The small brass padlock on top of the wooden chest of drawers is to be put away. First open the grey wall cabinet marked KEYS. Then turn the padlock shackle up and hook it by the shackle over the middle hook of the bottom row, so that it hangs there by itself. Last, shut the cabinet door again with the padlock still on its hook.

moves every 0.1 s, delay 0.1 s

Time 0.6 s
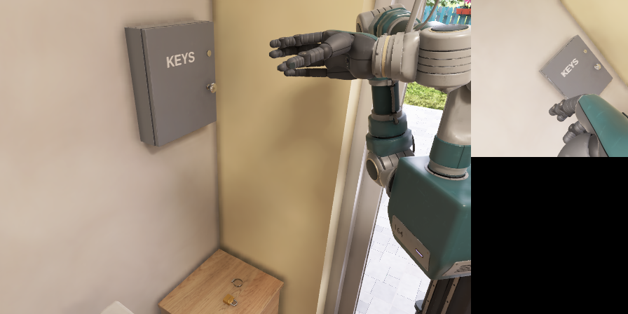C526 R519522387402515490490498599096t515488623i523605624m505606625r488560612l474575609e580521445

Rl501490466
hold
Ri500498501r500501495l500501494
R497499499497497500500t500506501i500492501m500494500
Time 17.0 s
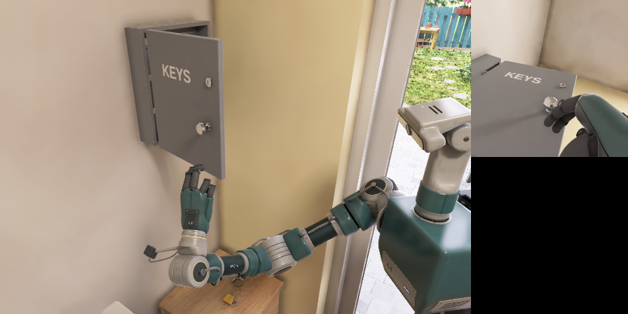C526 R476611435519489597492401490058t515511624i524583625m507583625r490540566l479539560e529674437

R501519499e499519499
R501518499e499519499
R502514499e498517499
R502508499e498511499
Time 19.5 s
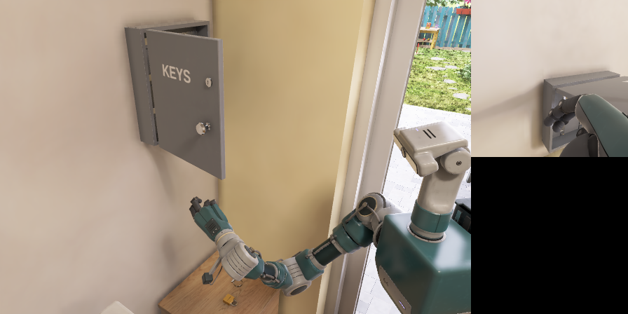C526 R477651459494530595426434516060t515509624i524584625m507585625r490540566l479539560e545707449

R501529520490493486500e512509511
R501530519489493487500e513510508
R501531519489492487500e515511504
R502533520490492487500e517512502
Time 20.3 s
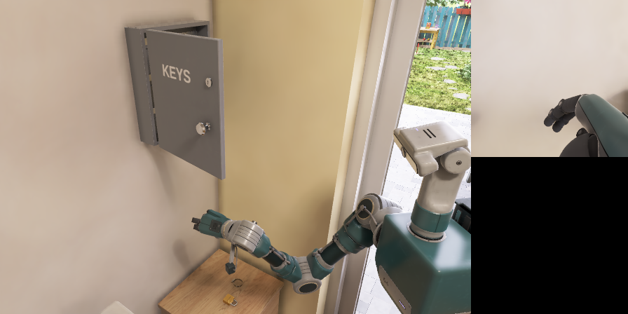C526 R477679476492559580405472511060t515509624i524584625m507585625r490540566l479539560e558715457

R506541519490489489500
R507543518490488490500
R508545518491487490500
R509546518491487491500e531504526
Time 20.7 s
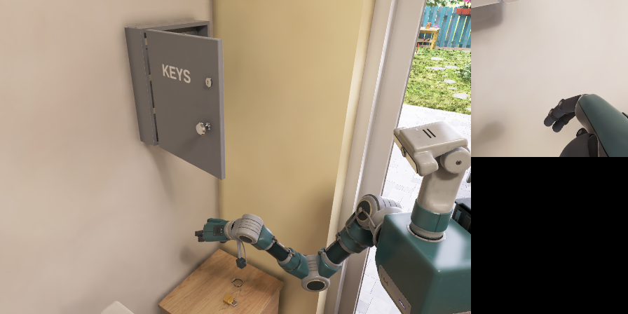C526 R479700485491573567400492495060t515509624i524584625m507585625r490540566l479539560e568719463

R510548516491486492500
R511549514491485493500
R513550512492484494500
R514550511492484495500
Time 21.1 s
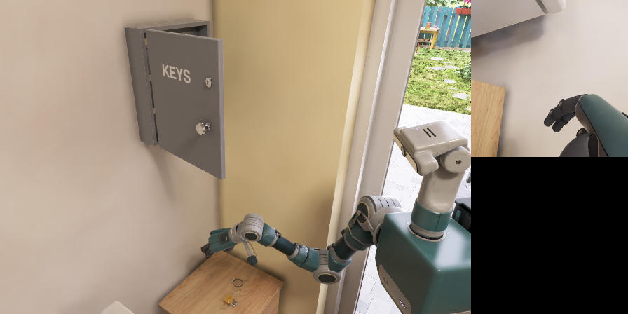C526 R483722492488583555403503475060t515509624i524584625m507585625r490540566l479539560e582721473

R515550510492483496500
R516550509493483497500e527497515
R517550507493483497500e523496513
R517550505493482498500e518494514
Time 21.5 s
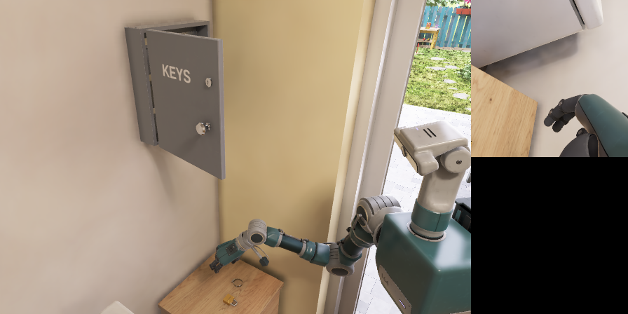C526 R489745496482589541413505451060t515509624i524584625m507585625r490540566l479539560e596720480

R516550504493482498500e513493514
R515549503493484498500e505494511
R510541503495487499500
R504531503497491499500
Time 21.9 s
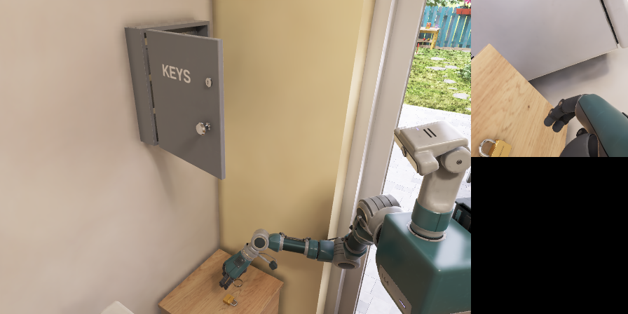C526 R495767498476594526429501430060t515509624i524584625m507585625r490540566l479539560e601717486

R501516501
hold
R502500498500499500500
hold
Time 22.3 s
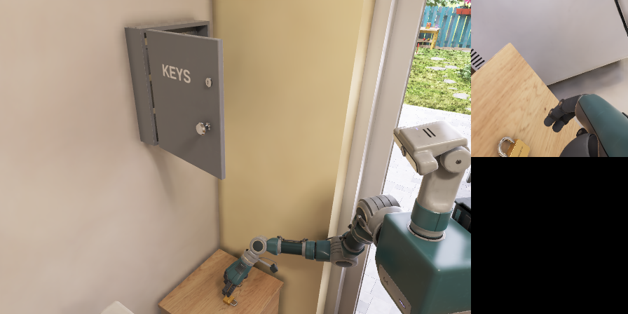C526 R496776499475594522435500424060t515509624i524584625m507585625r490540566l479539560e599717487

R501499500
hold
hold
R500499500
hold
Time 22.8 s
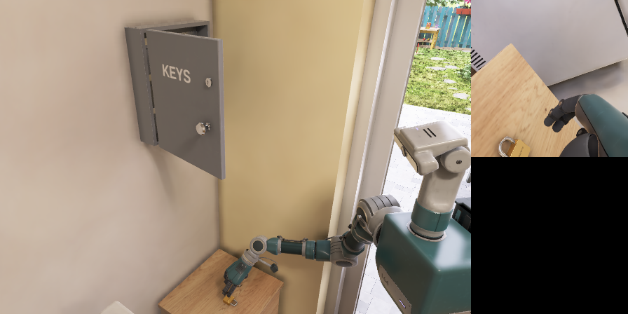C526 R496776499475594521435500424060t515509624i524584625m507585625r490540566l479539560e599717487

hold
R500499499
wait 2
R497512502500498500500t500502500i500499500m500499500
R493524505500497500500t500508500i500496500m499497500r500500499l500501499
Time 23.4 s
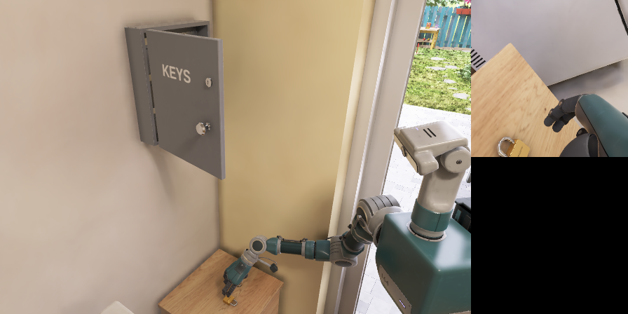C526 R496776499475594521436500424060t515509624i524584625m507585625r490540566l479539560e599717487

R492527505500496500500t500503500i500498500m500498500r499500500l501500500
R493524505500496500500t500505500i500497500m500497500r500500499
R496519503t500498500i500499500m500499500r500500501
R499515501m500499500
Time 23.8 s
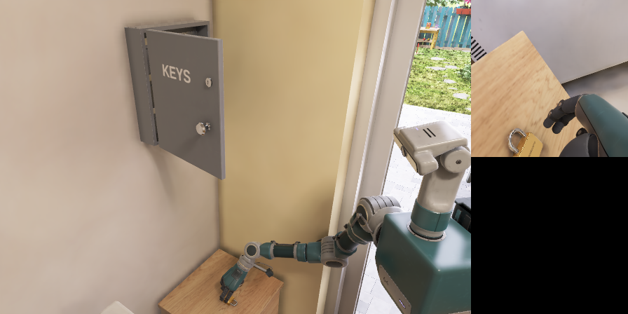C526 R493787501474595520440500420053t515514624i524582625m507582625r490540566l479539560e590716486

R501512499i500501500
R501511500
R500509500
R500506500
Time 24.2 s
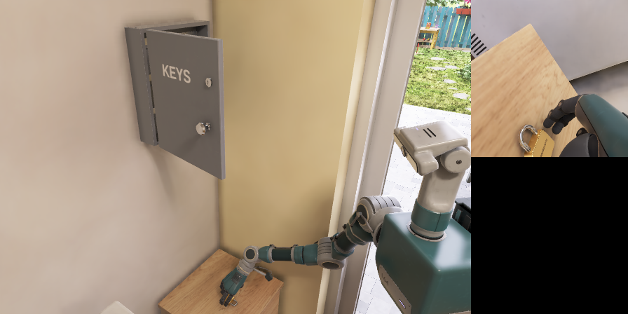C526 R492794502474595519440500420054t515512624i524581625m506582625r490540566l479539560e587717485

R501503499
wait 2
R501500500
Rt500503500i501497500m500497500
R501499500t500504500i500498500m500499500r500500499
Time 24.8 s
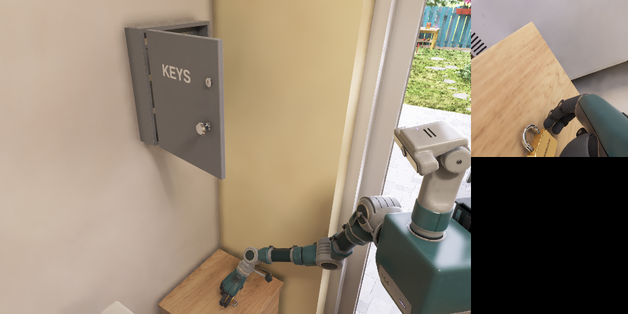C526 R492795502474595519440500420054t515512624i523581625m506582625r490540566l479539560e585717484

Rt501511499i500495500m500496499r500500498l500501498
Rt501518497i499491499m500492498r500500497l500500497
Rt501519497i499489499m500490498r500500497
R501498499t499492501i501501500m500501501r500500502l500500502
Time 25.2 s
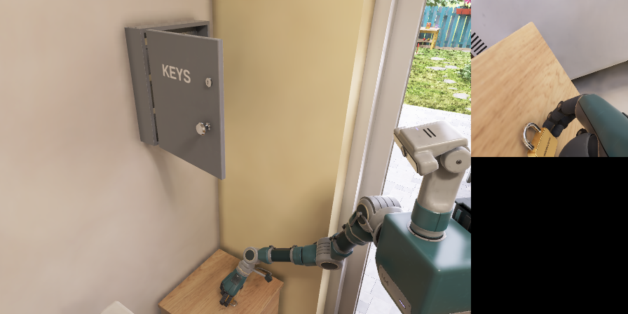C526 R492795502474595519440500420038t516523623i523576625m506576624r490540564l479539558e585717484

Rt499489502i501503501m500503502r500500502l500500502
Rt499489501r500500502
Rt500502500i500498500m500498500
Rt500507500i500494500m500494500
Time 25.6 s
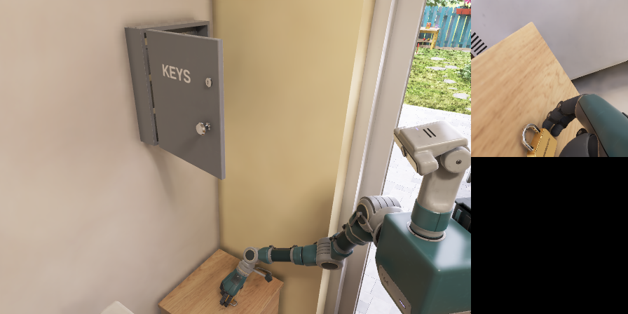C526 R492795502474595520440500420048t515515625i524578626m507578626r490540566l479539559e586717484

hold
Rt500505500i500495500m500494500
Rt500502499i500499499m500498499
Rt501510498i499495499m500495498r500500499l500500499
Rt502518496i499492498m499492497r500500497l501500498
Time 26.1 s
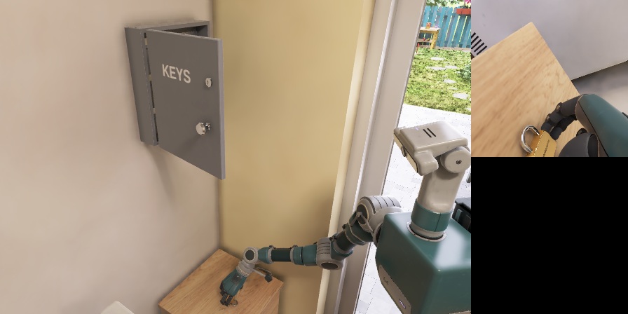C526 R492795502474595520440500420037t515520625i524573625m507572626r490540566l479539559e586717484

Rt502523494i499489498m499490497l501500497
Rr500500497
R500496499i499489498m500489497r500500497l501500497
R501493499r500500497
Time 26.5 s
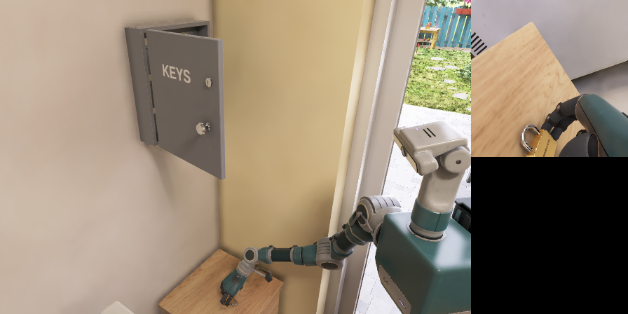C526 R492795502474595519440500420035t515522624i524572625m506572625r490540562l479539556e586717484

R501486500r500500497l500500498
R501480500r500501497l500500498
R500473499
R501473499
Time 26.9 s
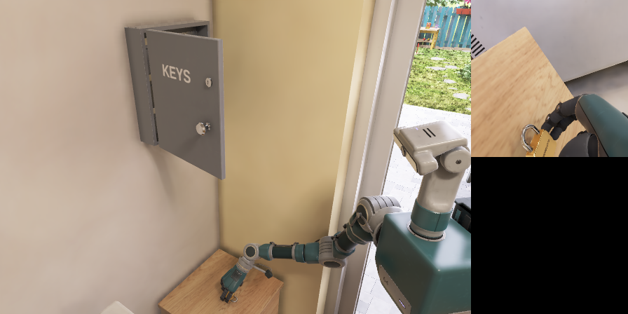C526 R492788502474595520440500420035t515522624i524572625m507572625r490540558l479539553e588716486

R501481499r499501498l500501499
hold
hold
Rt501521494r500502499l500501499
R499498499
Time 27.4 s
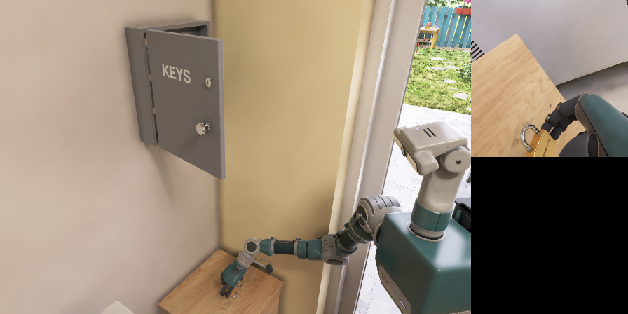C526 R492782502474595520440500420035t515522624i524572625m507572625r490541557l479540552e591715488

R491492498497503500500
R481486498494506501500
R468487498491510501500
R459489499490514501500
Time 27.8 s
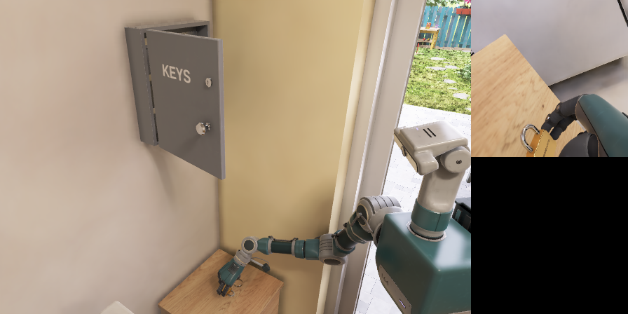C526 R488779501474595516436496423034t515522624i524572625m507572625r490543556l478541551e588715488

R460482500490515502500
R468473502491516503500
R477465505491517504500
R483459505491516505500e496501496
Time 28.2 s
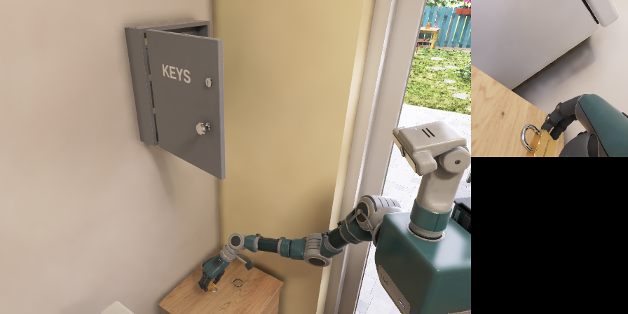C526 R471772501475597507421484440034t515522624i524572625m507572625r490543556l478541551e575713485

R487455505492516505500
R490453505492516505500
R493452506491516506500
R495450506491516506500
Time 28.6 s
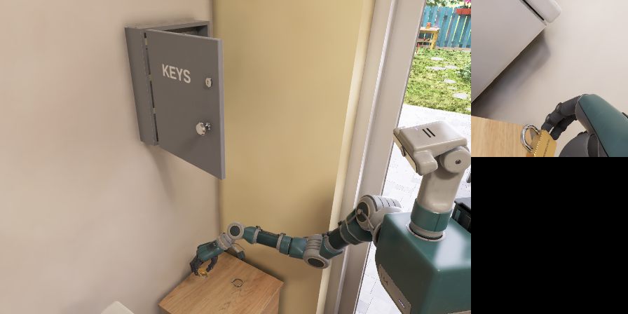C526 R464753504469595501411472464034t515522624i524572625m507572625r490543556l478541551e575714484

R497449505492516506500
R499449505492515507500e499504492
R500449505491515507500
R501449505491515507500
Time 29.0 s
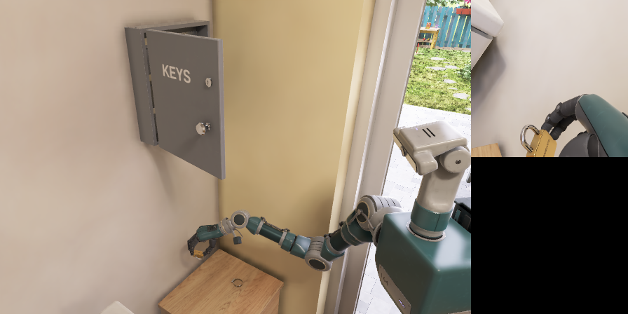C526 R462732507460592497409460490034t515522624i524572625m507572625r490543556l478541551e576715482

R502448505491515507500
R503449505491515507500
R504450504491515508500e484500485
R504451504491515508500e481499483
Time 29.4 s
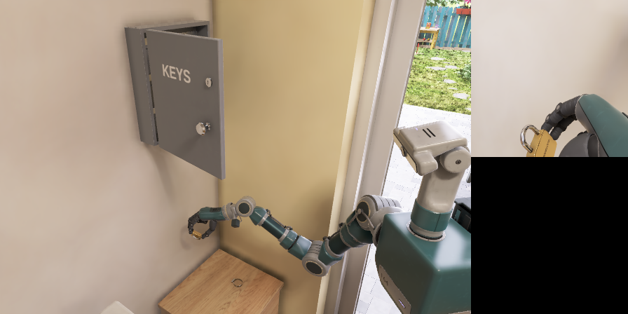C526 R462712509451587495413452514034t515522624i524572625m507572625r490543556l478541551e573716477

R504451503491515508500e479497485
R505451503491514508500e478494486
R506452504491514508500e476492485
R506453503491514508500
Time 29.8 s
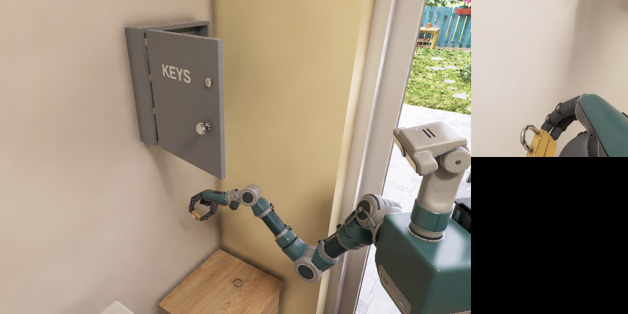C526 R462691511440580496425446540034t515522624i524572625m507572625r490543556l478541551e564715470

R506454503491514509500
R506455503492514509500
R506456502491514508500
R506456502491514508500
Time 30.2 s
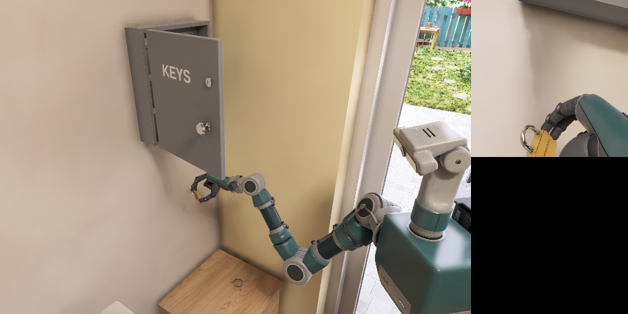C526 R464668513429570500446445564034t514522624i524572625m507572625r490543556l478541551e553711463

R506457502491514509500
R506458501491514509500
R506458501491514509500e479480496
R505460501491514509500e482480501
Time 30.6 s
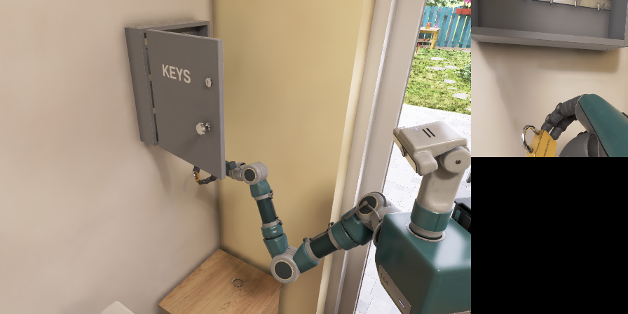C526 R466649515421561506468450581034t514522624i524572625m507572625r490543556l478541551e541702456

R506461502491514509500e480477495
R505462501491514510500e481476497
R504462500491513510500e484477503
R504464501491513509500e483474499
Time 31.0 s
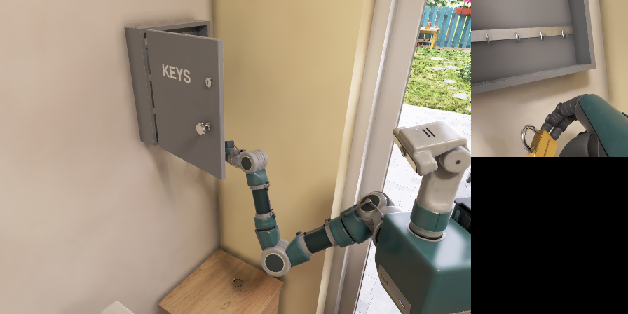C526 R468632516415551516493460591034t514522624i524572625m507572625r490543556l478541551e533692455

R504465502491514509500e482471492
R503466501491514510500e483470490
R502467501491513510500e486471495
R501469501491513509500e488472502
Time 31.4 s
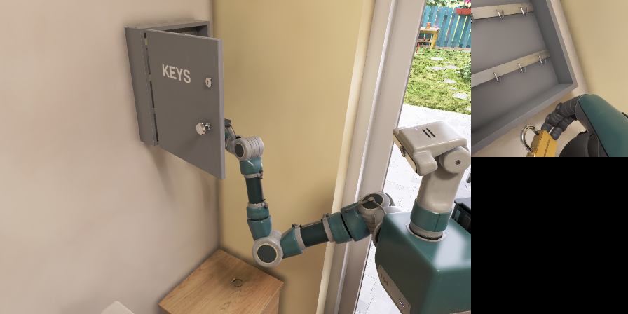C526 R468617518413542527517474595034t514522624i524572625m507572625r490543556l478541551e525680453

R499471503490513509500e490472506
R497474505491513510500e491472503
R494479506493511508500e493476501
R491487506494508506500
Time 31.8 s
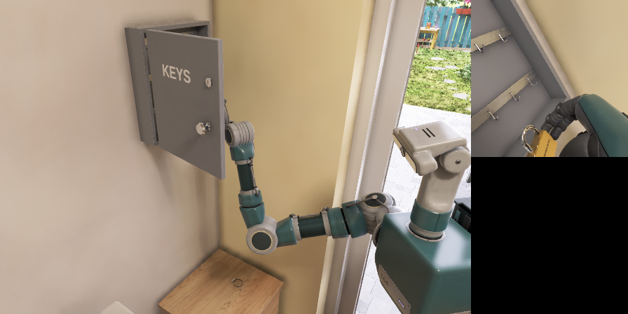C526 R467604520414534539538492592034t514522624i524572625m507572625r490543556l478541551e520667454

R494493504
Rt503521495m499489496l500501500
hold
hold
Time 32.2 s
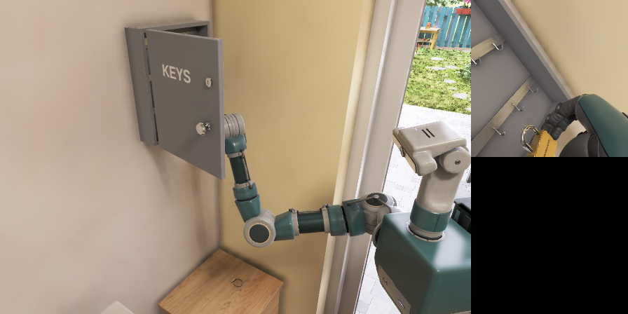C526 R464601522416533543545499589034t514522624i524572625m507572625r490543556l478541551e519662454

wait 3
R502499498
hold
hold
R502499499
hold
R499498501
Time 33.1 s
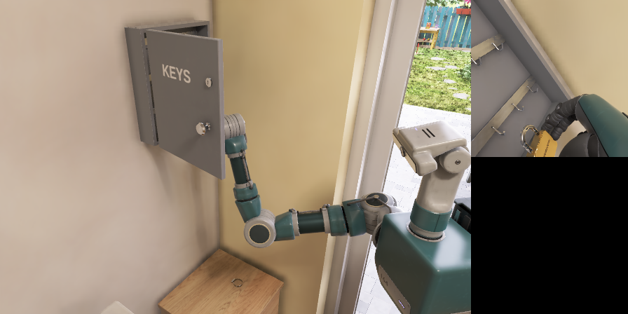C526 R464601522416532543545498589034t514522624i524572625m506572625r490543556l478542551e519662454

R494497504
R488496508
R483496512500501500500
R482496512
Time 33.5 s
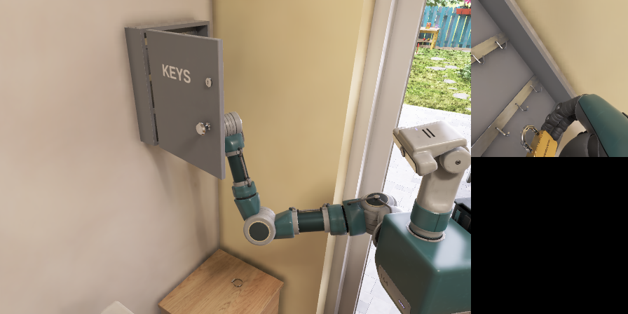C526 R461600524416533543545498589034t514522624i524572625m506572625r490543556l478542551e519660455

R486497510
R491497507
R493498506
R492499505
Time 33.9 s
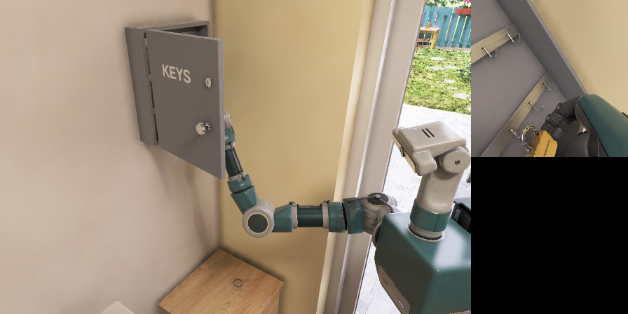C526 R454599529416533544546499589034t514522624i524572625m506572625r490543556l478542551e518655458

R493499506
R495501504
R499504501
R501506499
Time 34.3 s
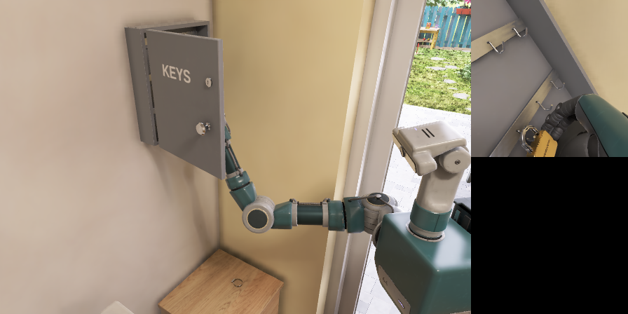C526 R451600532416533544546499589034t514522624i524572625m506572625r490543556l478542551e518653459

R502505498
R502503498
hold
hold
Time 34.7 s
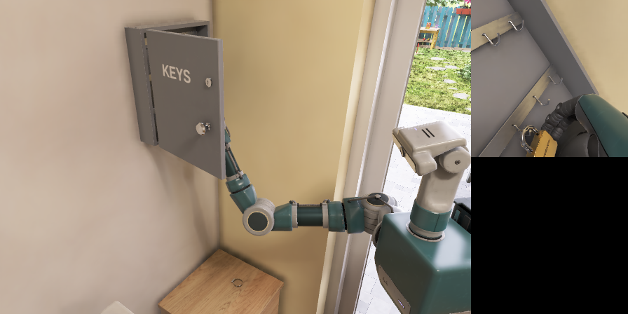C526 R450602532416533544546499589034t514522624i524572625m506572625r490543556l478542551e519656459

hold
hold
hold
R502498499
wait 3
Rt501511498i499494499m500495499
Rt501500500i500499500m500499500
Rt500499500i500501500m500501500
Rt500499500i500502500m500502500
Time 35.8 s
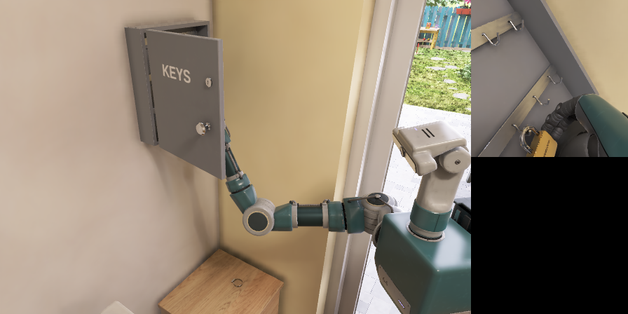C526 R450602532416533544546499589037t514520624i524572626m506572625r490543556l478542551e519655459

Rt500499500i500503500m500503500
Rt500498500i500503500m500503500
Rt500493500i500507500m500507500r500498503l501498502
Rt501493500r500497504l501498503
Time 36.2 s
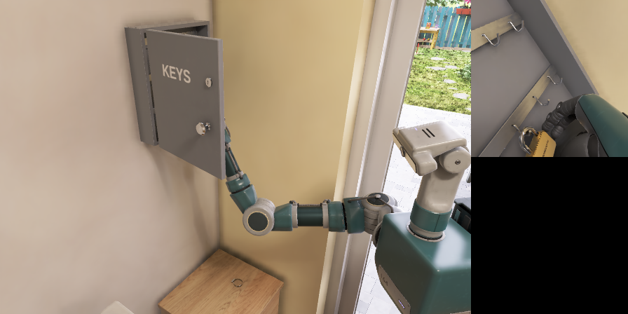C526 R450602532416532544546499589043t514518624i524576626m506576626r490543556l478542551e519655459

Rr500498506l501498506
hold
Ri500501500
Rr500500502l500500502
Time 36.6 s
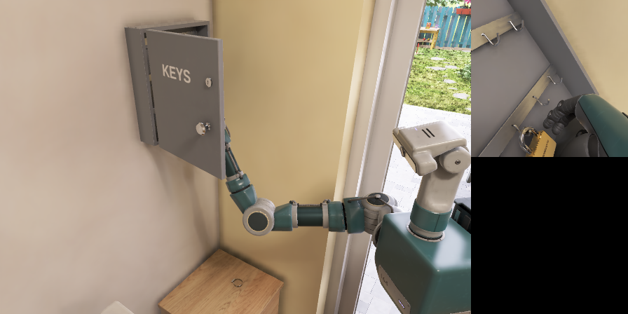C526 R450602532416533544546499589054t515512624i524581625m506581626r490540562l479539557e519655459

R505499497r500500502l500500502
R510499494r500500502
R516498489r500500502
R521497486
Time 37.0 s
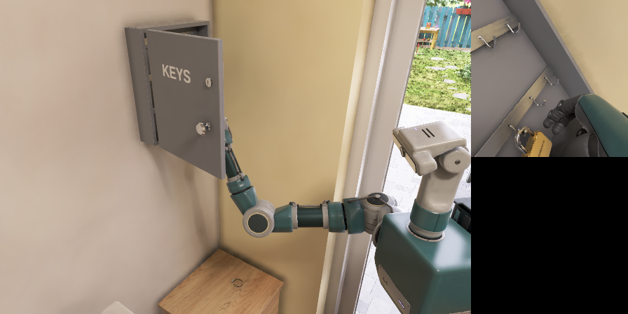C526 R453602531416532544546499589054t515512624i524581625m506581626r490540565l478539559e519656459

R524497484
R524498484
R522498486
R518499488
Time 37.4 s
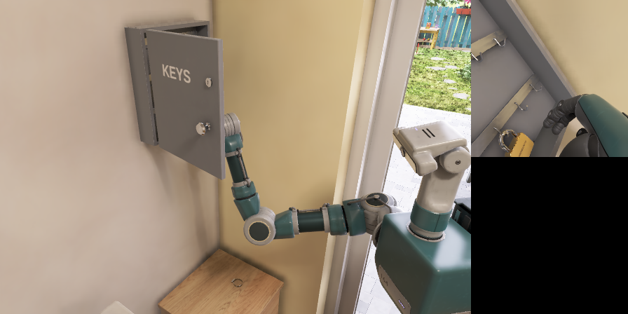C526 R462601524416532544546499589054t515512624i524581625m506581626r490540566l478539559e519661455

R512499492
hold
hold
hold
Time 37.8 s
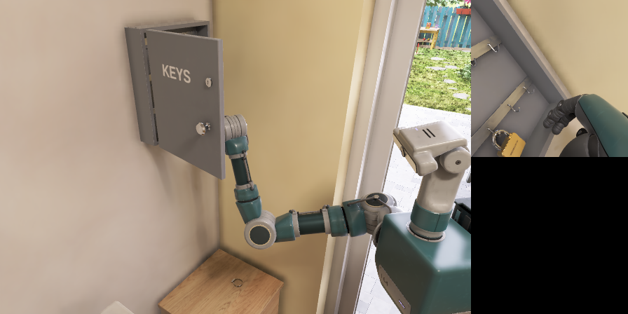C526 R466601522416533543546498589054t515512624i524581625m506581626r490540566l478539559e519663453

R512498490503500499500t500505500i500495500m500495500
R522498481506500498500
R531498471511500496500t500505500i500495500m500495500e507525497
R536498464515500495500t500504500i500495500m500495500e510531501
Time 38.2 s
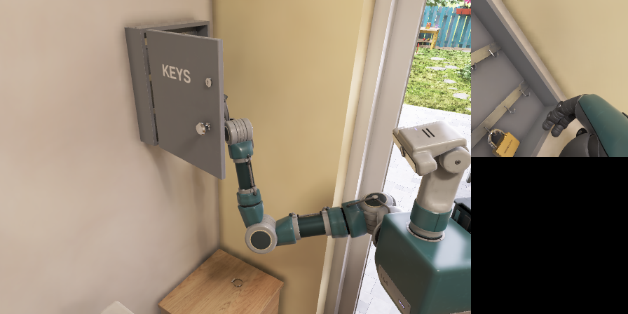C526 R472601517417532546545492589046t515516624i524577626m506577626r490540566l478539559e520666452

R537498460517500495500t500504500i500495500m500495500e512531505
R535498458517501495500t500504500i500495500m500494500e512527503
R533498457515502495500t500504500i500494500m500494500e511522506
R530497454514503495500t500504500i500494500m500494500e508516505
